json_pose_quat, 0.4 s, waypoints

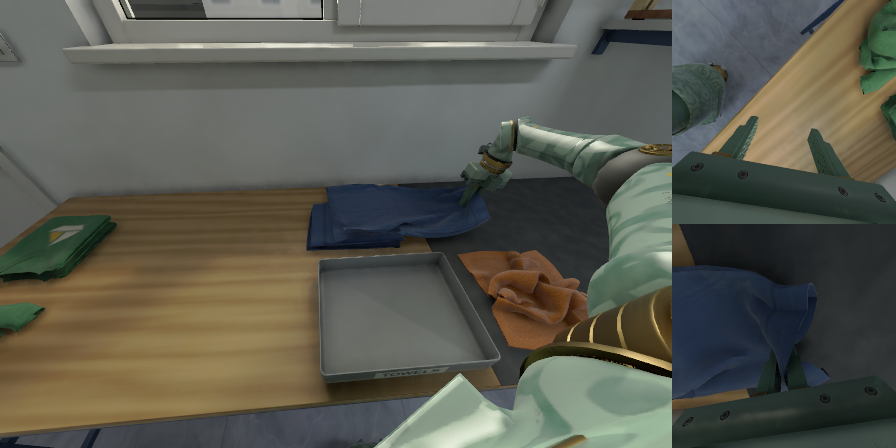R 445 -669 75, 12 11 -99, -43 -89 -15, 9. L 459 309 166, 18 2 -98, 98 13 18, 70. Base. Head -30 42. Camera 159 -42 490, 64 -37 -67, -50 -87 0
{"right": {"position": [0.445, -0.669, 0.075], "rotation": [0.069, -0.972, 0.222, -0.044], "gripper": 0.009}, "left": {"position": [0.459, 0.309, 0.166], "rotation": [0.060, 0.656, 0.749, 0.066], "gripper": 0.070}, "base": [0.000, 0.000, 0.000], "head": [-0.522, 0.733]}

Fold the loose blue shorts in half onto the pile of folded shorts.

{"right": {"position": [0.447, -0.666, 0.081], "rotation": [0.069, -0.972, 0.222, -0.046], "gripper": 0.006}, "left": {"rotation": [0.060, 0.656, 0.749, 0.065]}}
